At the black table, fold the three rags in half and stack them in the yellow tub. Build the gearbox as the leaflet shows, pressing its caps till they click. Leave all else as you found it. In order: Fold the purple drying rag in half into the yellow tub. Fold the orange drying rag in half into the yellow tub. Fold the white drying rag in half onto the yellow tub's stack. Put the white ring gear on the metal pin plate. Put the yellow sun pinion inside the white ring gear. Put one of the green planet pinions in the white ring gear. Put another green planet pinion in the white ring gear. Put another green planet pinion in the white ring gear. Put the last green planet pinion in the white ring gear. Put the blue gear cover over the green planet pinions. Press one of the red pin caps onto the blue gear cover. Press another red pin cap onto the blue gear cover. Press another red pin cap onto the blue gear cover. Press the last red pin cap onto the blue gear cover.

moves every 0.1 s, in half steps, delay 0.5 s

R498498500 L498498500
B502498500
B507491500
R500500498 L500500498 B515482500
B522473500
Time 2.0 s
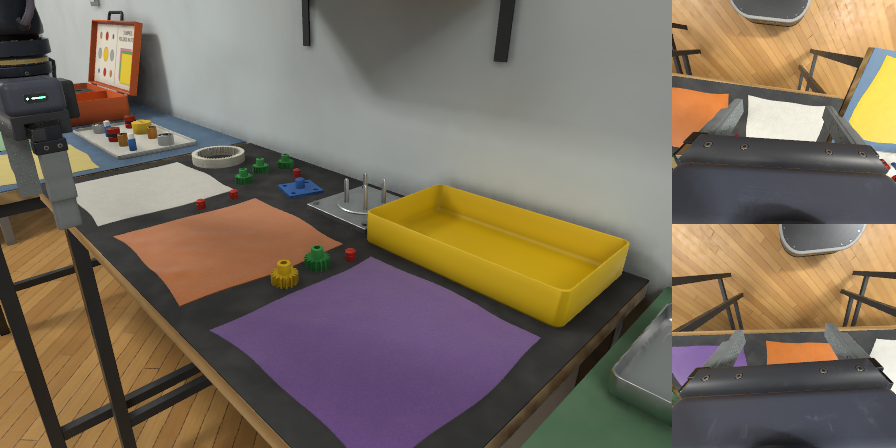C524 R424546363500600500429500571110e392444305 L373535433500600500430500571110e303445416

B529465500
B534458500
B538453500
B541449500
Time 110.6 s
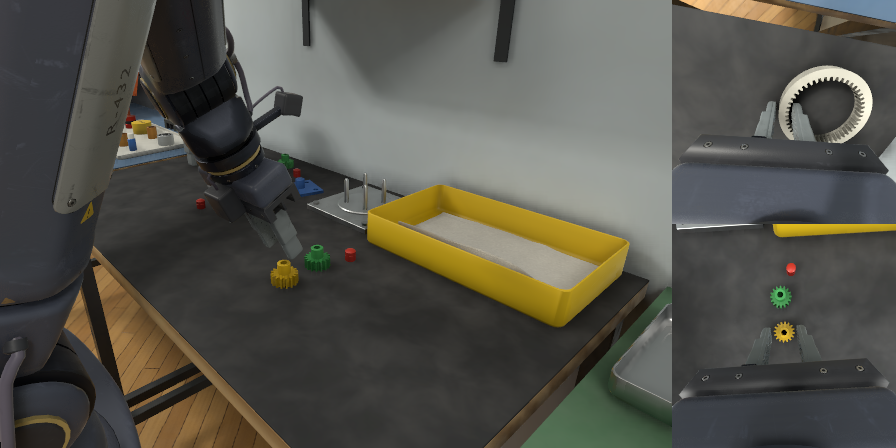C524 R481568383530591529570500429034e478473300 L421578508501600500571499571022e371507448

hold
L498480498
L500462496500502502500
L509446485
L521446472
L534456457
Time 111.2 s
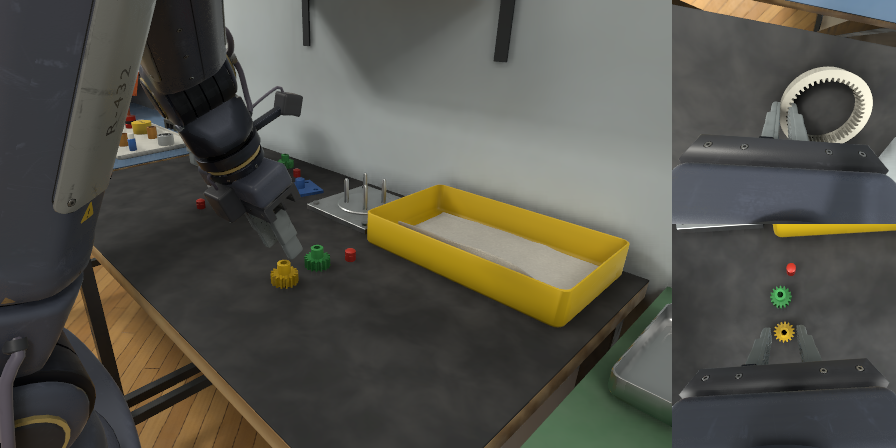C524 R481568383530591529570500429034e478473300 L421578508501600500571499571010e371507448

L543476446
L550488440
L552490440
L551492442e515492493
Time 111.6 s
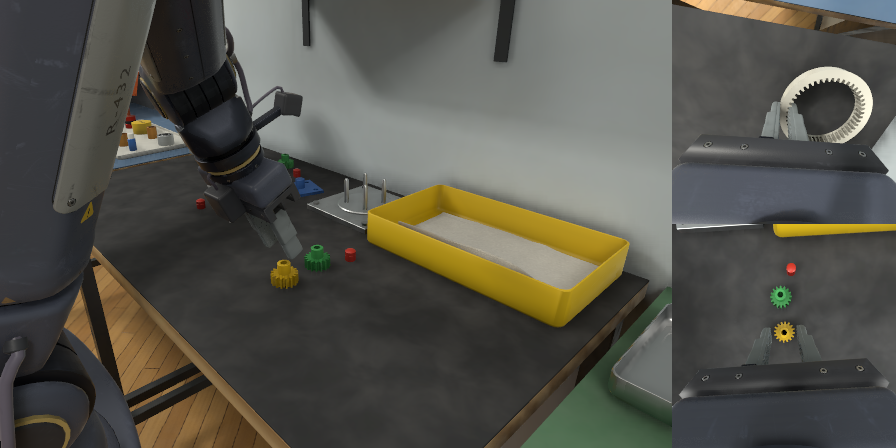C524 R481568383530591529570500429034e478473300 L422571506500600500571500570010e372505447

L554492441500502500500
L553494443
L555492445500502498500
L557494445
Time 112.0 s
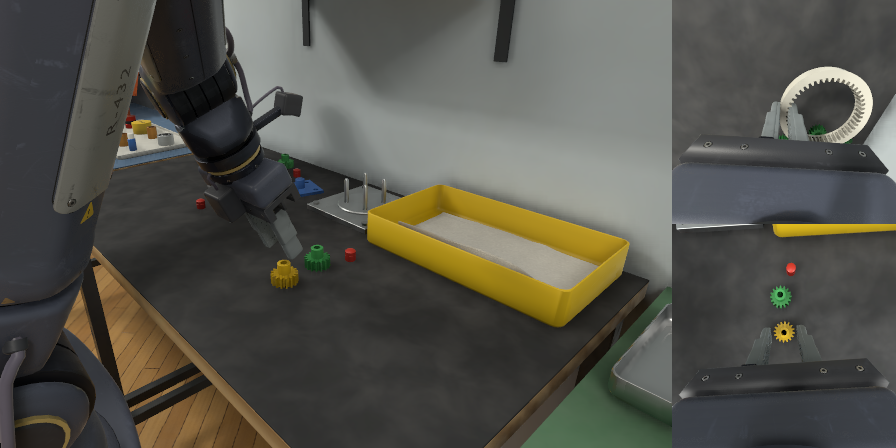C524 R481568383530591529570500429034e478473300 L432566496499600500571500570010e374500443

L555494447500502500500
L557494445500502500500
L555494447
L555494445500502498500
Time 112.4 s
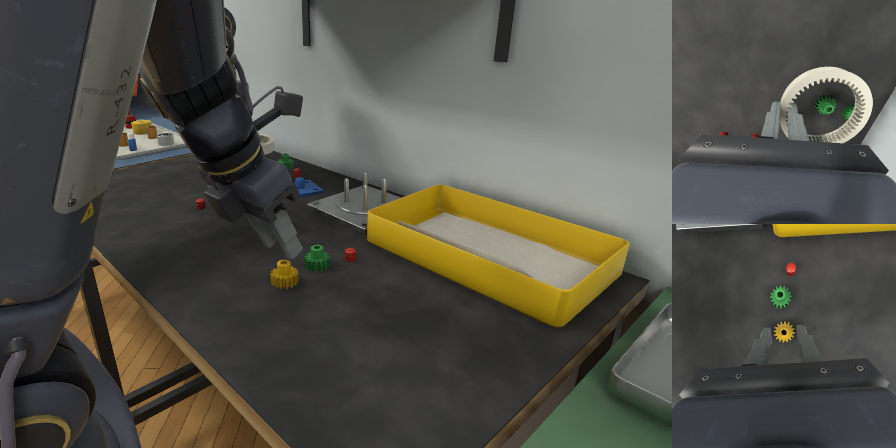C524 R481568383530591529570500429034e478473300 L445565483499600500572500570010e379497441

L557494445
L557494445500502500500
L555494447
L555494445500502500500e543512492
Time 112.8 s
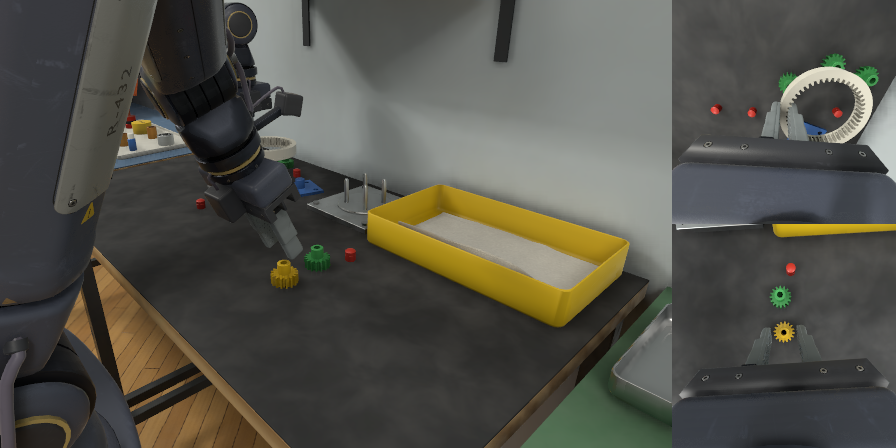C524 R481568383530591529570500429034e478473300 L455564473499600500573500569010e384497440

L553494449
L542496460
L529496470500502498500
L514498483
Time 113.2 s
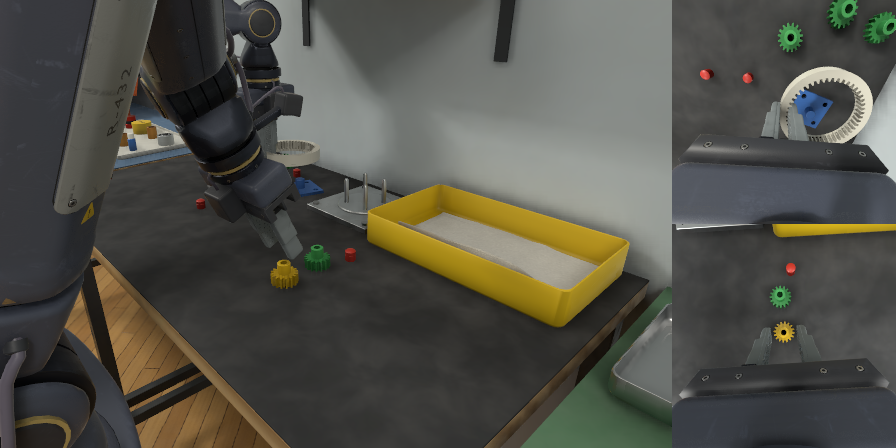C524 R481568382530591529570500429034e478473300 L467563462499600500573500568010e392497438

hold
hold
hold
hold
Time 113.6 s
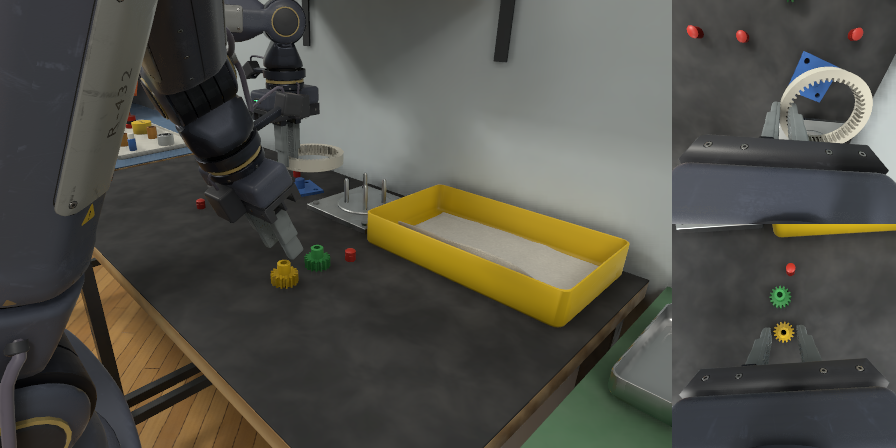C524 R481568382530591529570500429034e478474300 L478563453500600500574500567010e402499435

hold
L498496502
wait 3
L507500493
L516500483
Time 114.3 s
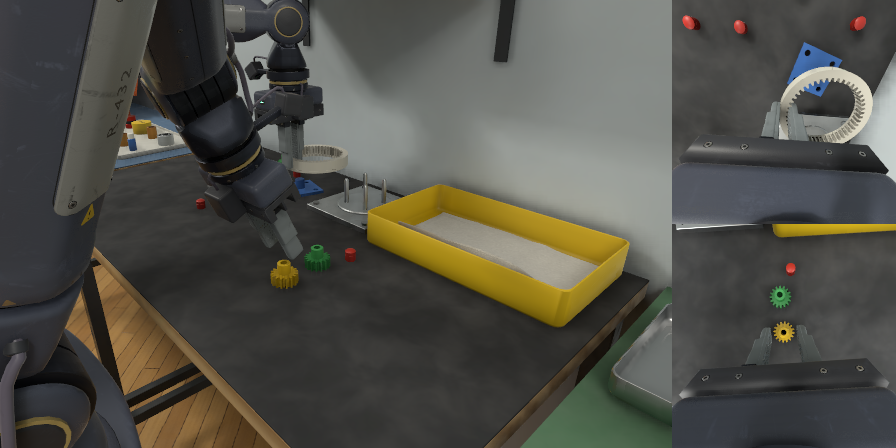C524 R481568382530591529570500429034e477474300 L478563452500600500574500567010e402499435

L526498474
L533498469
L537498467
L535498467500500500500
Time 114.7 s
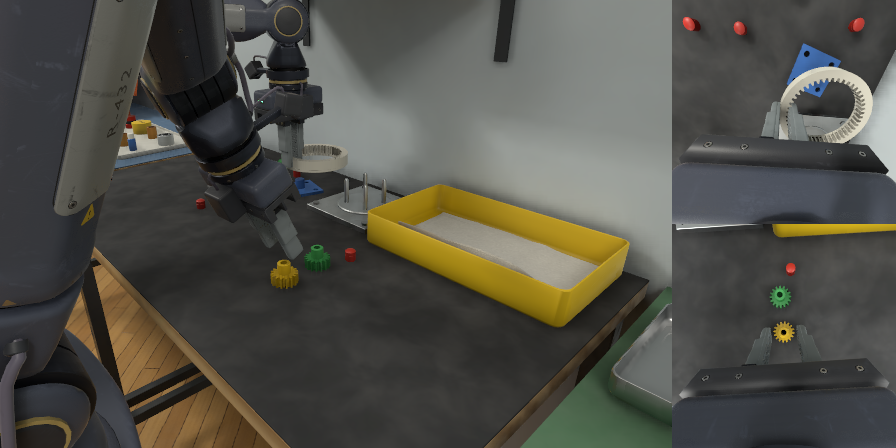C524 R481568382530591529570500429034e478474300 L478563452500600500574500567010e402499435

L535498467
L535498467
L537498467
L537498469500502500500
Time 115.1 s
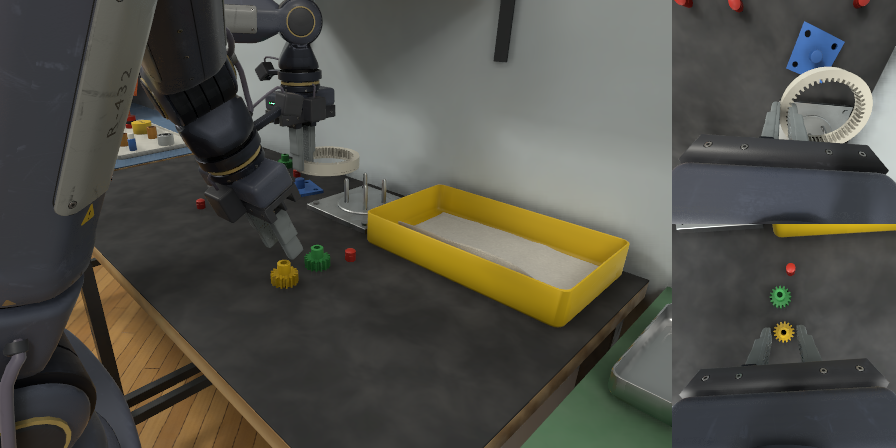C524 R481568382530591529570500429034e478474300 L484563447500600500574500567010e406500433

L537500469
L531506471
L518520482
L507534493
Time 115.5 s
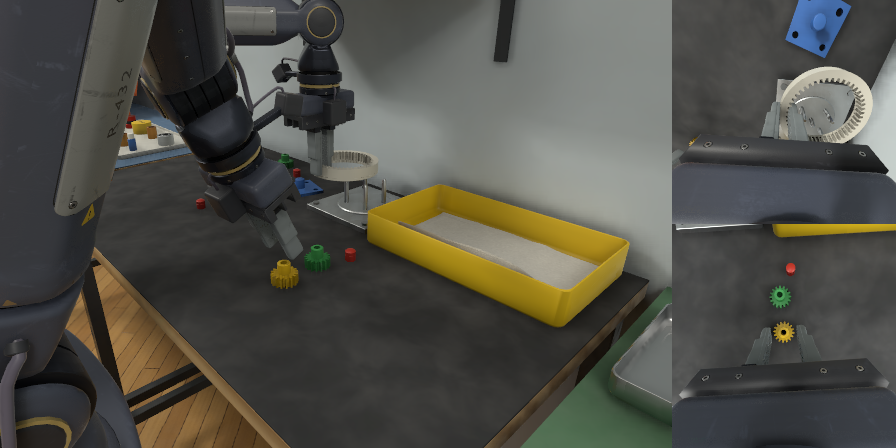C524 R481568382530591529570500429034e478474300 L493563440500600500574500567010e416502429

L498536500
L498526500
L498512498
hold
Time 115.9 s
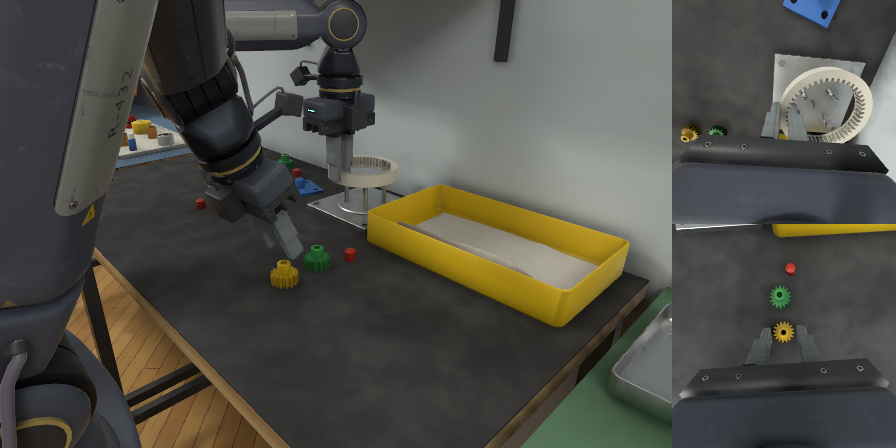C524 R481568382530591529570500429034e478474300 L499564435499600500575501566010e421505426

L498498500
hold
hold
L498502498
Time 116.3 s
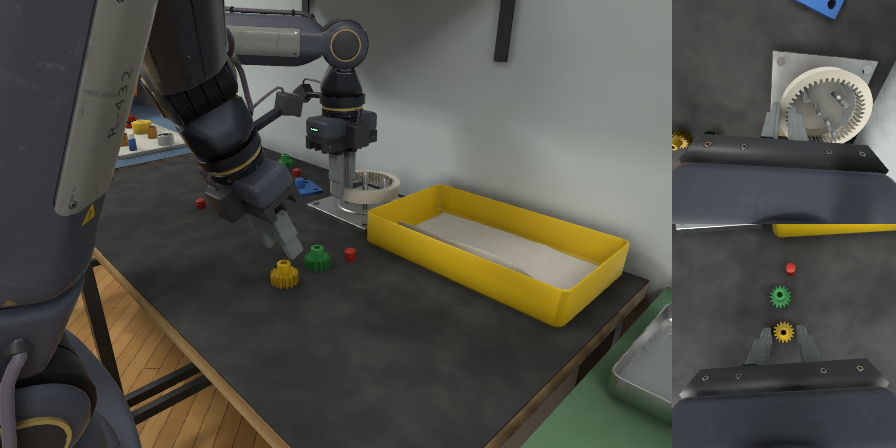C524 R481568382530591529570500429034e477474300 L500570434499600500575501566010e422507427

L498506496502500498500
L498512496
L498512496502500496500
L498512498
L498506500
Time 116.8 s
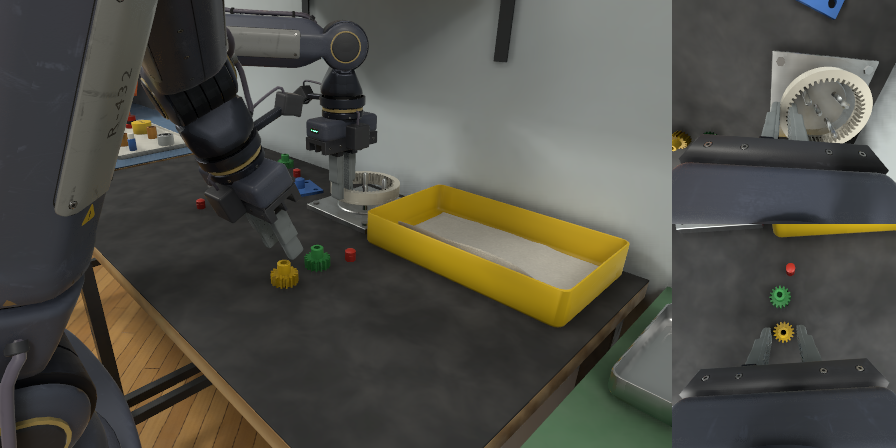C524 R481568382530591529570500429034e477474300 L500571434499600500575501566010e422507427

L500504500
hold
L498498498
L498496498500500500500
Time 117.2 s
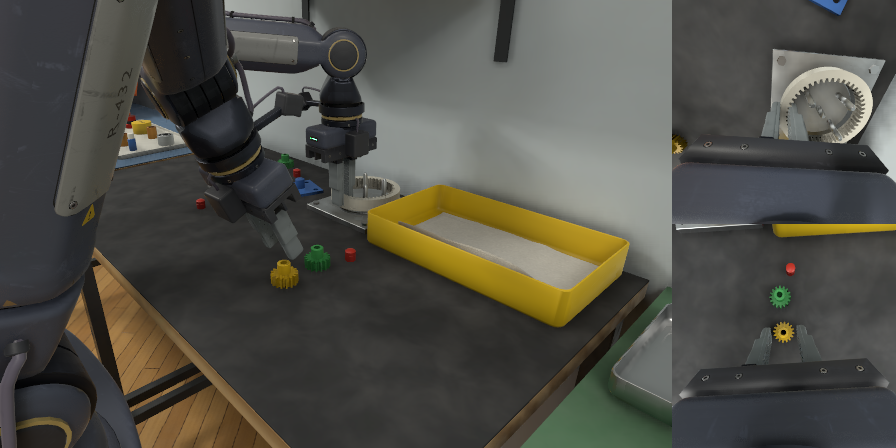C524 R481568382530591529570500429034e477474300 L500573434501600501575499566010e422507427

hold
hold
hold
L498500500
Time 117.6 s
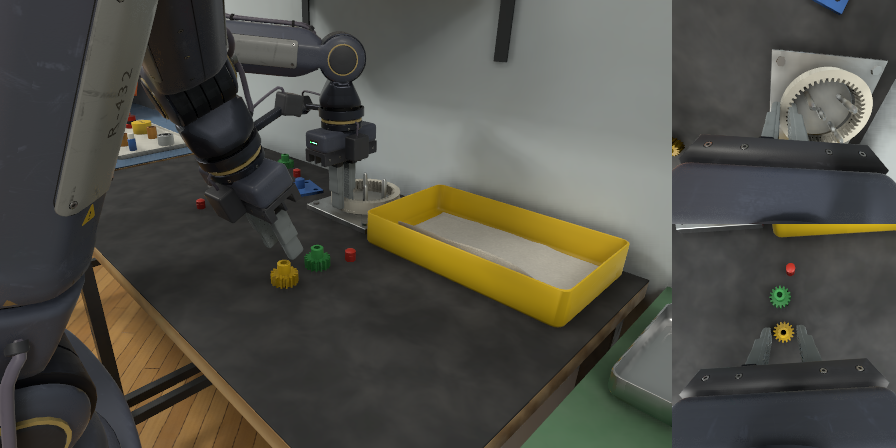C524 R481568382530591529570500429034e477474300 L500574434501600501575498566010e422507427

L498502500e501508506
L498504500
hold
L498502498
L498504498
L498506500
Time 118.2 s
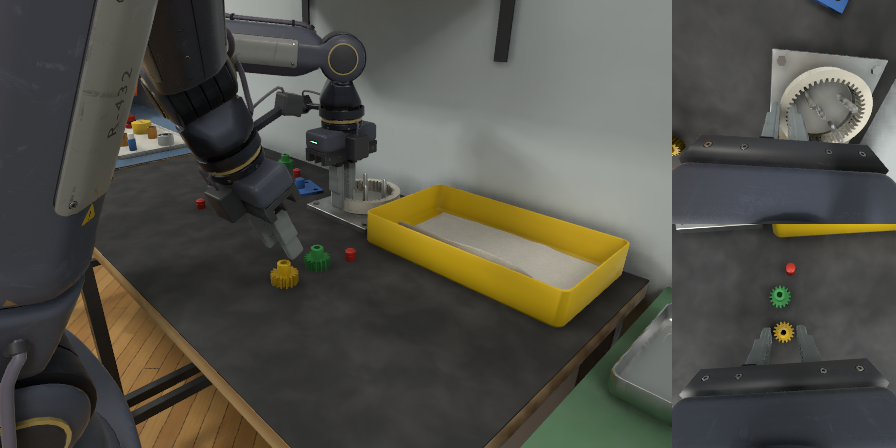C524 R481568382530591529570500429034e477474300 L500574434501600501575499566010e422507427

L498504500
L498504500
L498506500
L498498500
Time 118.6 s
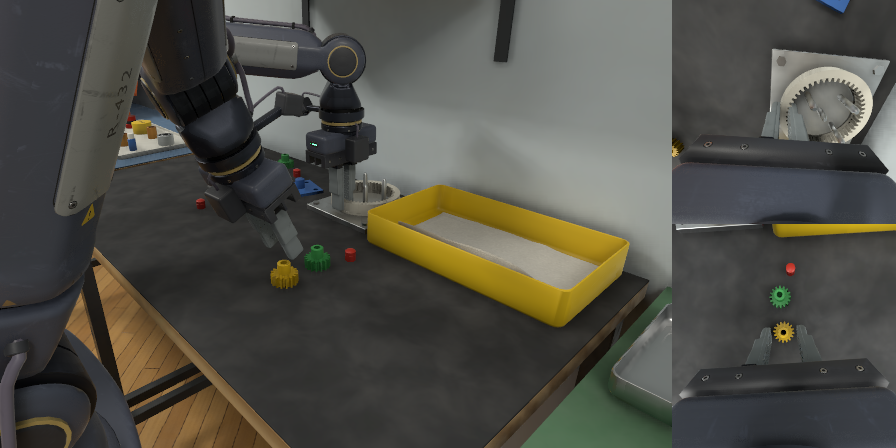C524 R481568382530591529570500429034e477474300 L500575434501600501575499566010e422508428

hold
hold
hold
hold
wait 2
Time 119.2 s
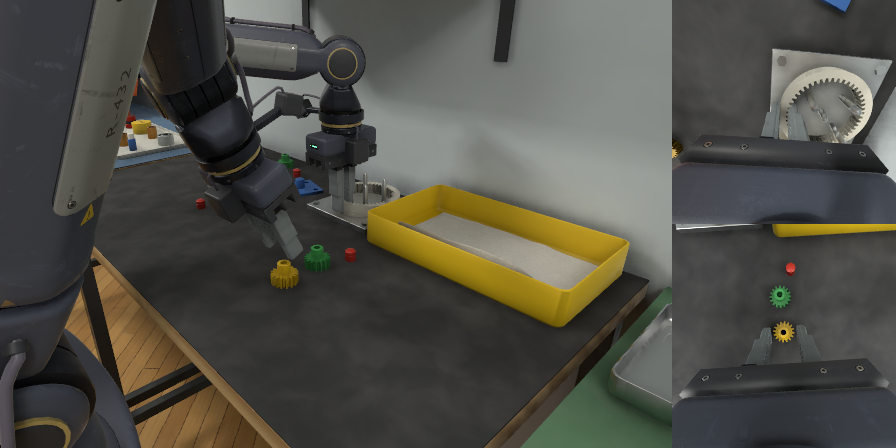C524 R481568382530591529570500429034e478474300 L500576434501600501575499566010e422508428

L498500500
L498504500
L498506500
hold
hold
L498504500
hold
hold
hold
hold
hold
L498498500
hold
hold
hold
L498498500500500500512
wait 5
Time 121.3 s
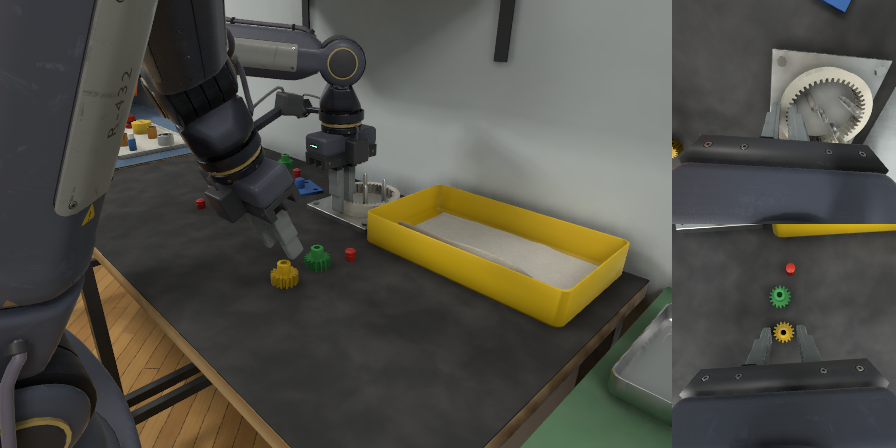C524 R481568382530591529570500429034e477474300 L500576434501600501575499566010e422508428

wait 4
L498494498
L498488498
L498480500
L498478500
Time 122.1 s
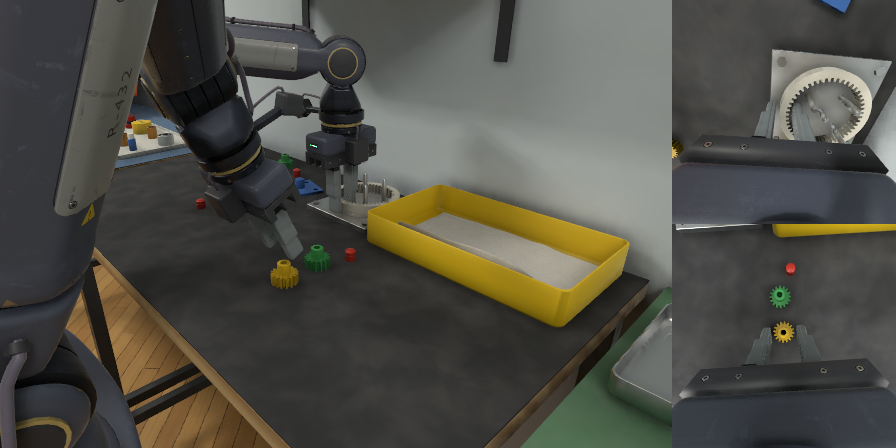C524 R481568382530591529570500429034e477474300 L500576434501600501575499566022e422508428

L500478500
L500482498
L498486498
hold
hold
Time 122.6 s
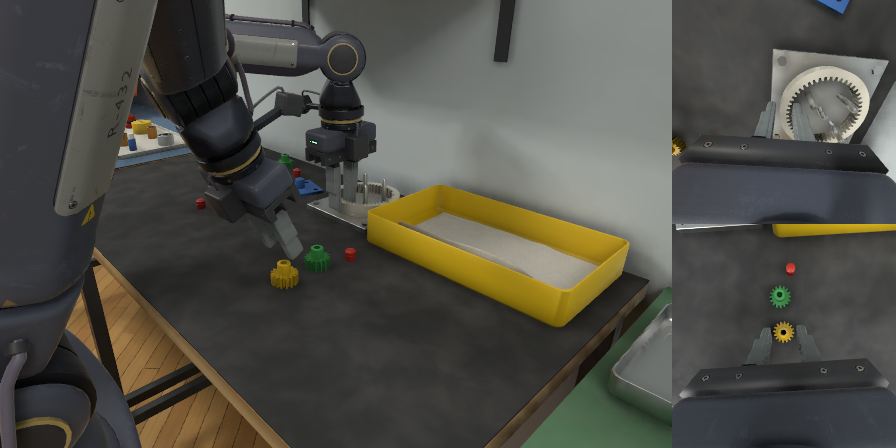C524 R481568382530591529570500429034e477474300 L500574434501600501575499566022e422507428

hold
hold
R498502500500500500496 L488494495504504496510
R500504502 L475488490509510493500
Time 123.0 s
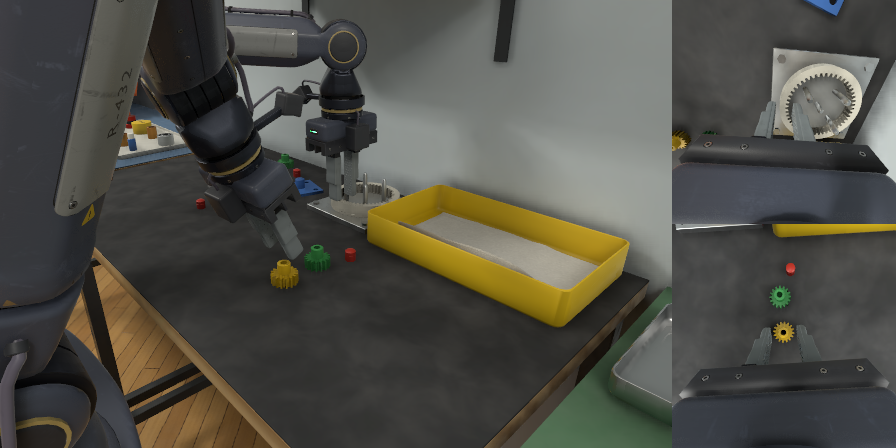C524 R481568382530591529570500429034e478474300 L500570433501600501575499566022e422506427

R500506504 L461480490513518489500
R500506504 L452480496515524489500
R498506502 L443484511515528489500
R498506500 L439490527513528493500
R498504500 L440494539512530497500
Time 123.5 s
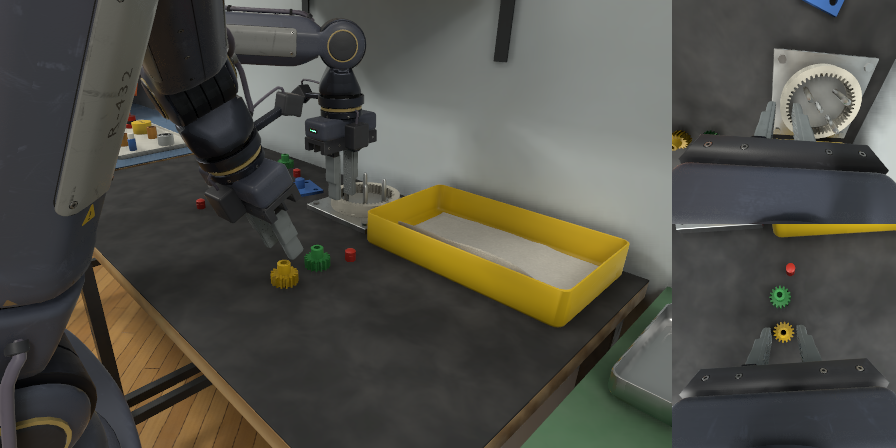C524 R481568383530591529570500429034e478474300 L499569433502600503576496565022e418503428

R500504500 L442494543512530497500
R500504500 L442494543512530497500
R498504498 L442496545512530499500e435488512
R498504498 L446496545512532499500
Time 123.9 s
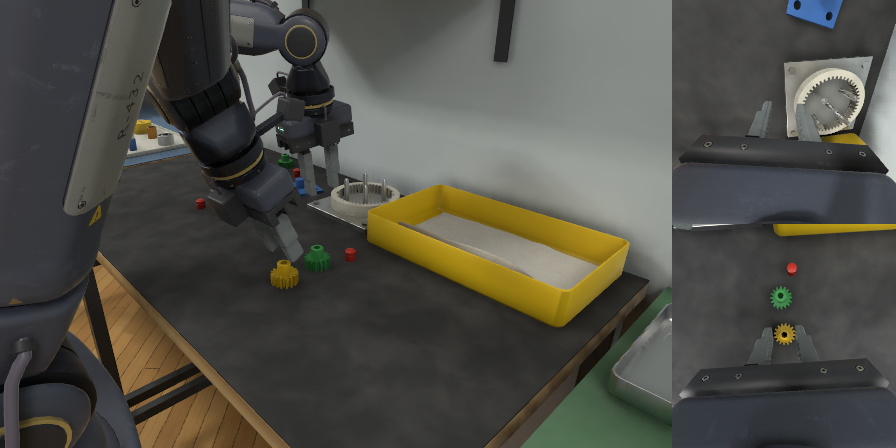C524 R481569383530591529570500429030e479474301 L490566433510599511584486552032e407495429

R498504500 L450496546512530501500
R500504500 L453496548514530501500
R500504498 L457498548514530503500
R500504498 L464498547512530505500
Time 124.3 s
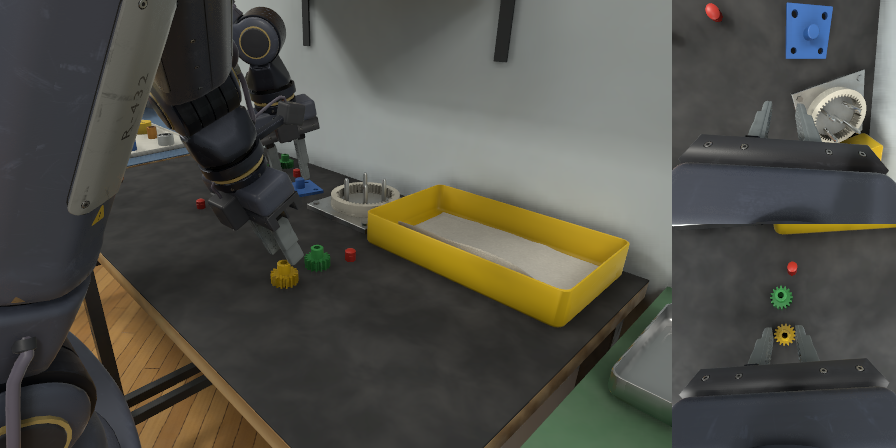C524 R481571383530591529570500429030e480474302 L477565442516597518594479528032e389489431

R498504498 L468498547514530505500
R498504500 L471498550513530507500
R498504500 L474498548513528507500
R500504500 L476500548513528507500
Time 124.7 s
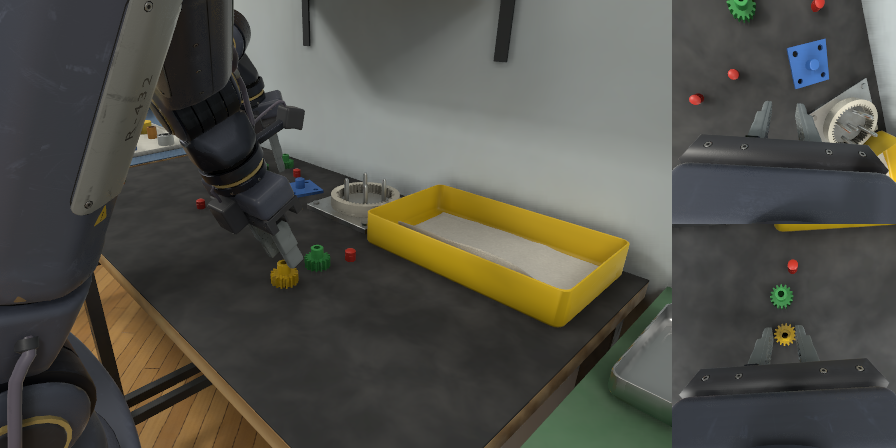C524 R481572383530591529570500429030e480475303 L468565451520596522597478508032e381488432

R500504498 L476500548515528507500
R498504498 L476500548515528507500
R498504498 L476500548515530509500
R498504498 L476502548513530509500e481514514
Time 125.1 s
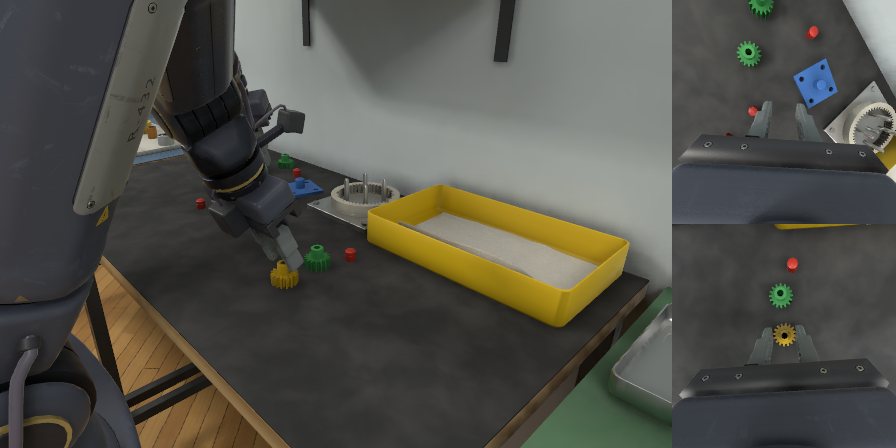C524 R481573383530591529570500429030e480475304 L461565461521594526597483484032e374488432

R500506498 L478508544513526507500
R500508498 L485516531510518505500
R500508498 L493520513506510503500
L498514504
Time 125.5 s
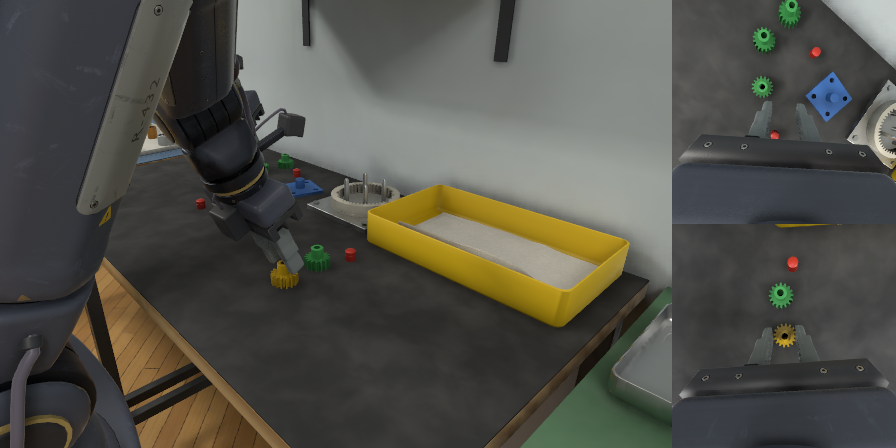C524 R481574384530591529570500429030e481475305 L455565473522592532592492461032e369489434

L498506500
hold
hold
hold
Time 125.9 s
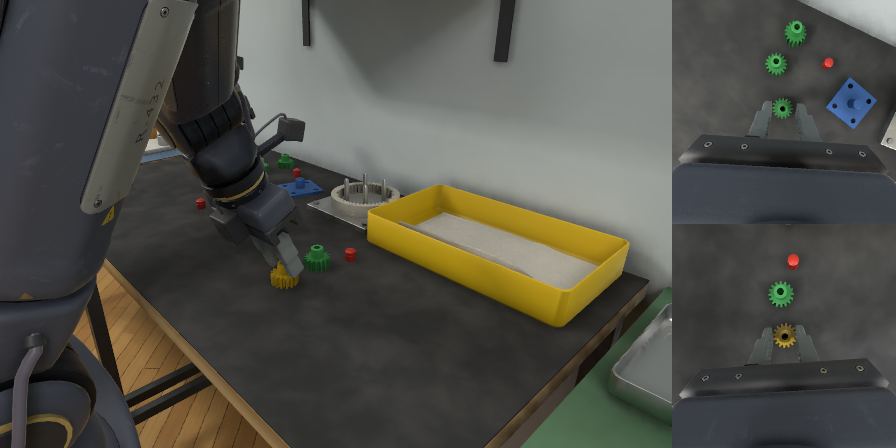C524 R481575384530591529570500429030e481475305 L451567480523591535585499447032e367491436

hold
hold
L500498496
hold
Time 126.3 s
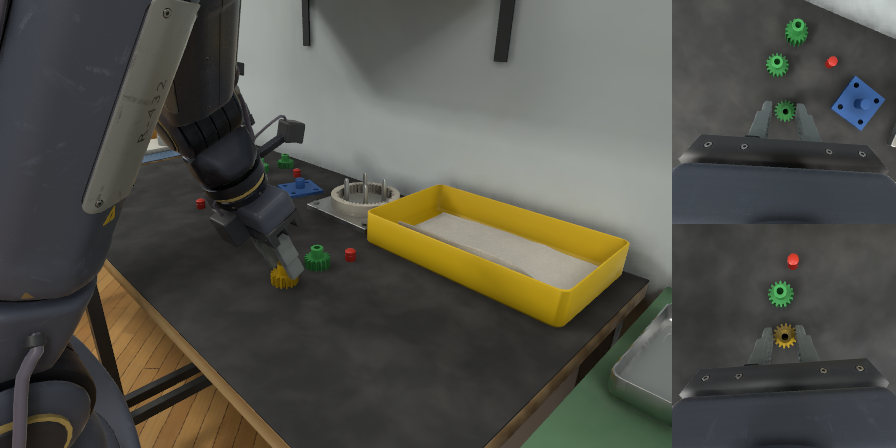C524 R481575384530591529570500429030e482476306 L451569481523591536584500445032e367492436

L500498498
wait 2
R500500498
R500498498
hold
R498498498
hold
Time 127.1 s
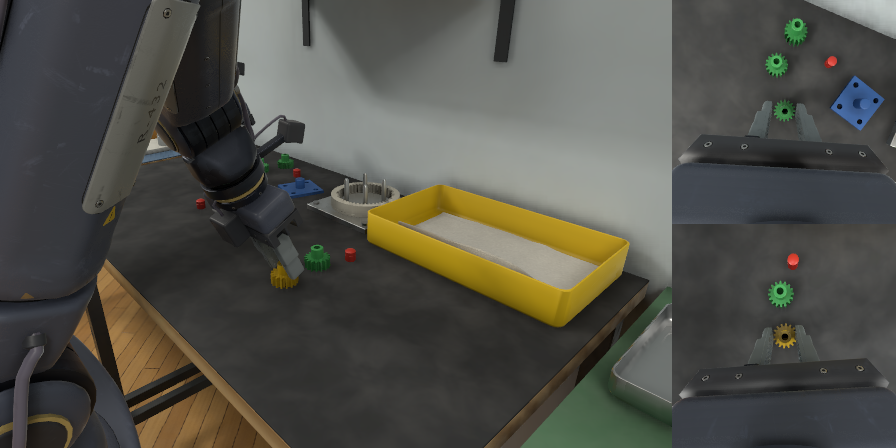C524 R481575384530591529570500429030e482476306 L451569481523591536584500445032e367492436

hold
R500498498500500498470
hold
hold
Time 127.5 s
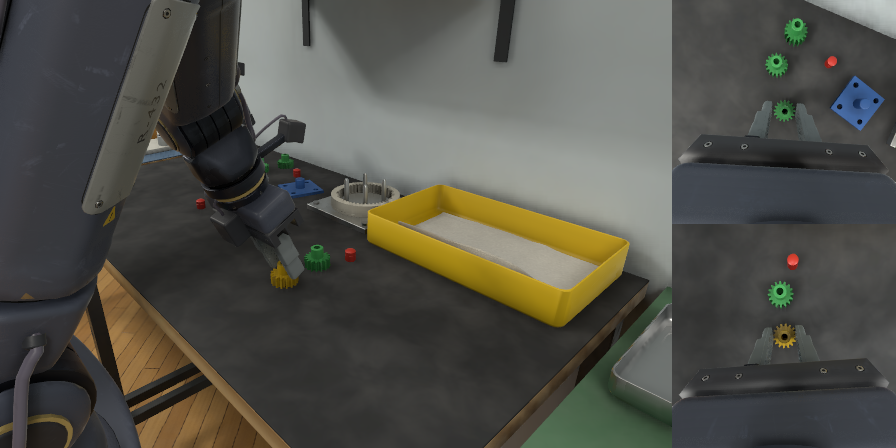C524 R481575383530591529570500429030e482476306 L451569481523591536584500445032e367492436

hold
hold
hold
hold
hold
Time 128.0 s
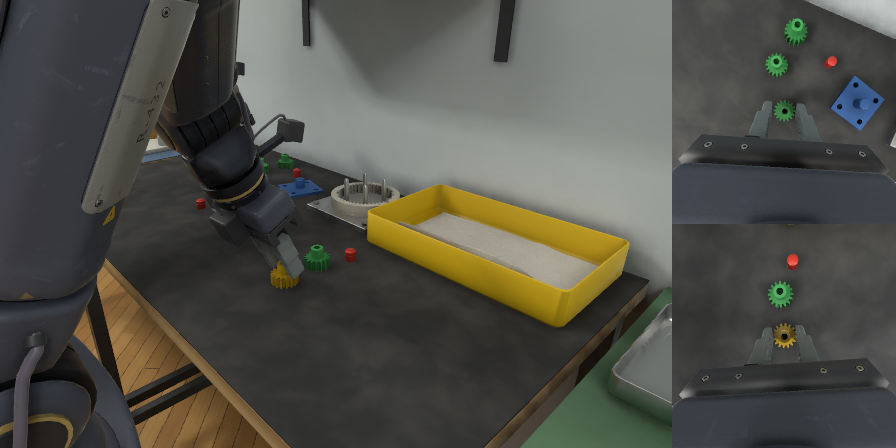C524 R481575383531591529570499429029e481475306 L451569481523591536584500445032e367492436

R498482498500496500500
R498462500500494500500
R502444504502494500500
R507438513500494500500
R515450533500494500500
R523468554
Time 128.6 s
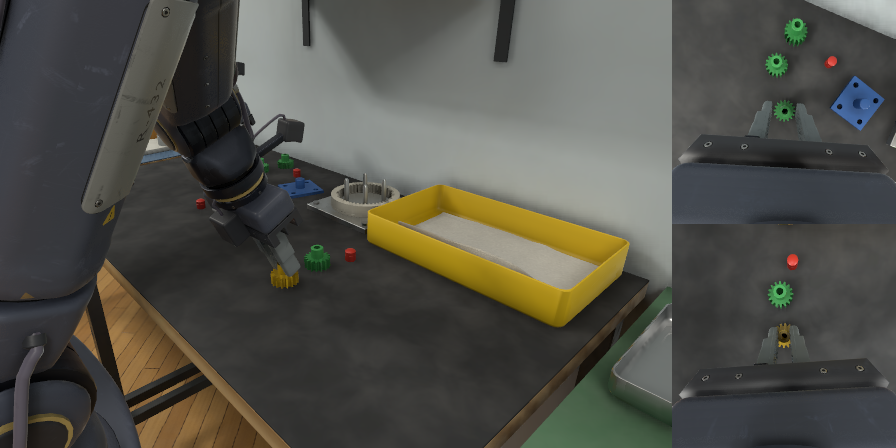C524 R481575383531591529570499429015e481475306 L451569481523591536584500445032e367492436

R528484565
R530490569
R530492571
R530492571
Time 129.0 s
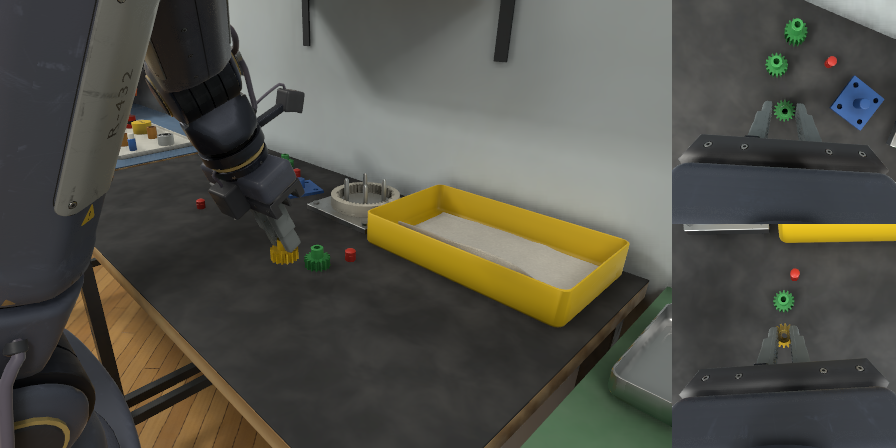C524 R482565385529590531573500432015e478474299 L451569481523591536584500445032e367492436

R528492569
R530494567
R530494567
R532494567
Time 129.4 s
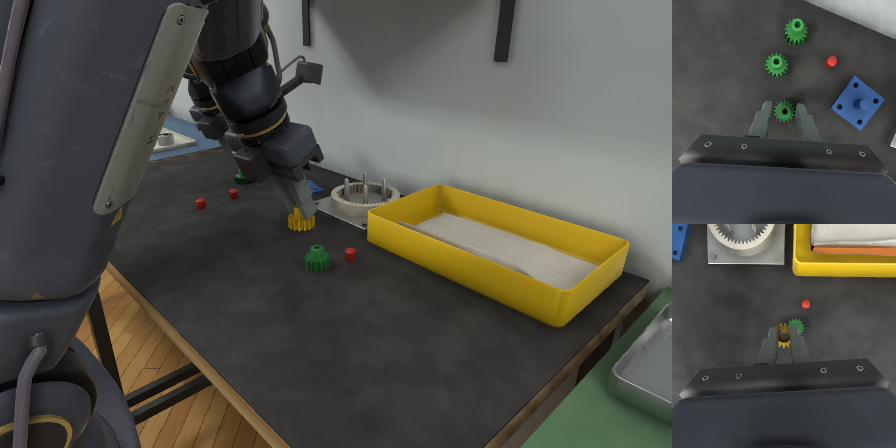C524 R488561399529591531574500433015e485478311 L451569481523591536584500445032e367492436

R534494567
R536494566
R538496564
R541498562
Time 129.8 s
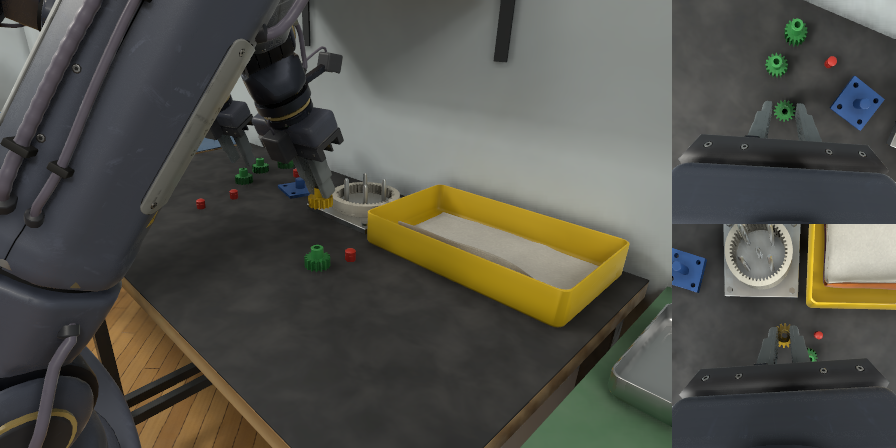C524 R493560412529591531574499433015e489482321 L451569481523591536584500445032e367492436

R543500560
R541502558
R527510539
R514516519
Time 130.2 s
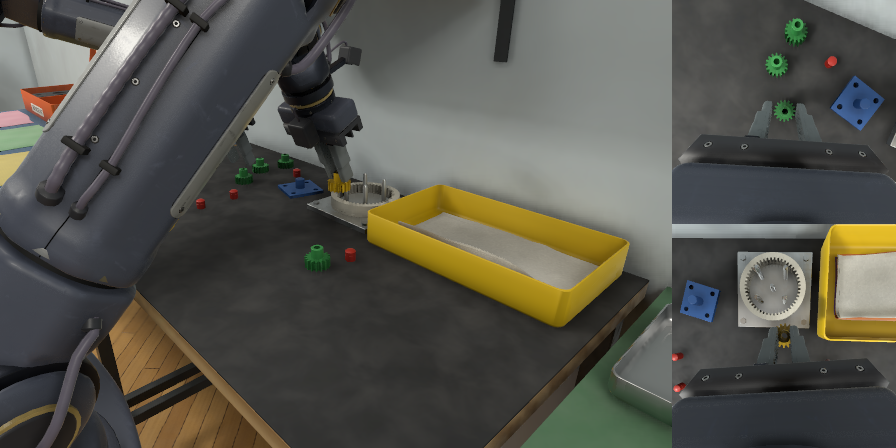C524 R501559429529591531574500433015e492490335 L451569481523591536584500445032e367491436

R504512504502498500500
hold
hold
hold
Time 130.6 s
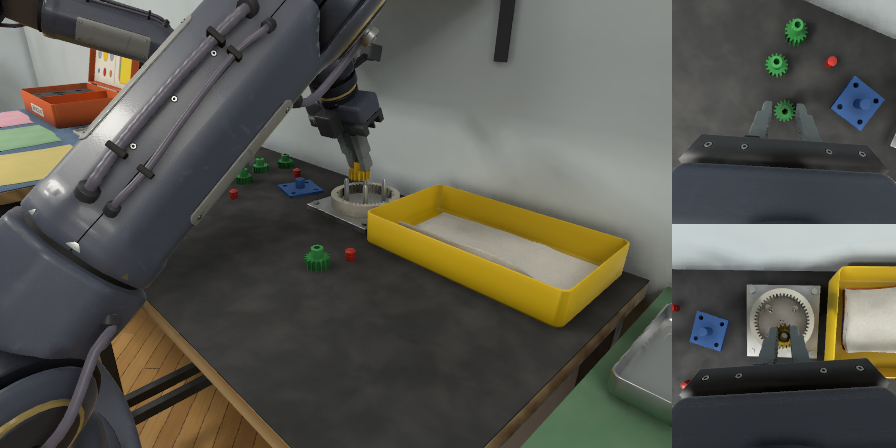C524 R509559440529591531574499433015e493496344 L451569481523591536584500445032e367491436

R500504500
R500510502498500500500
R500514502e505514509
R498512500e508512505
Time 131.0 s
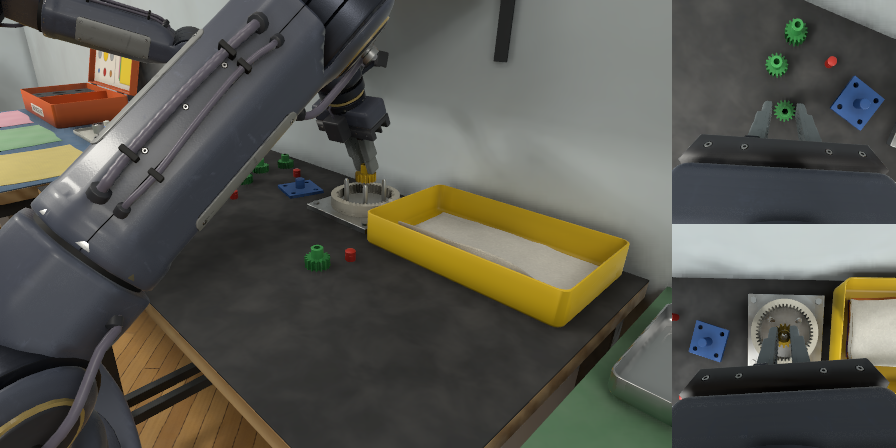C524 R510562443528590532575500434015e494498346 L451569481523591536584500445032e367491436

hold
hold
hold
R500500496
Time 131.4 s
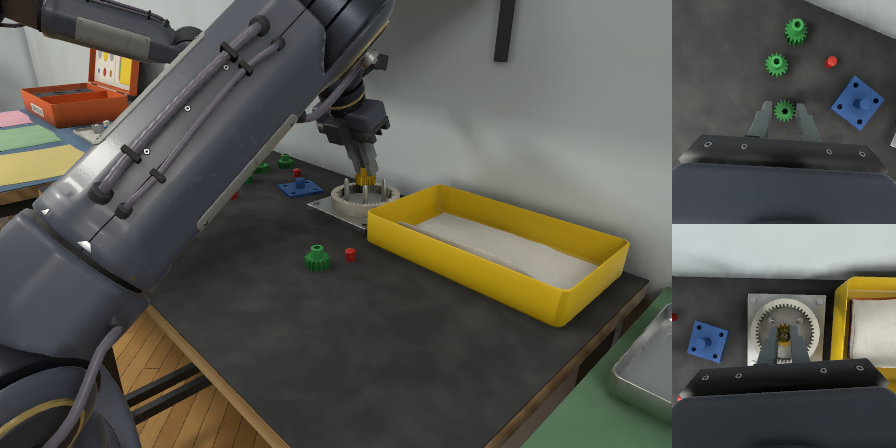C524 R510563443528591531575499434015e494499347 L451569481523591536584500445032e367491436

R500504496
R500506498
R500506498
R500504498
R498506498
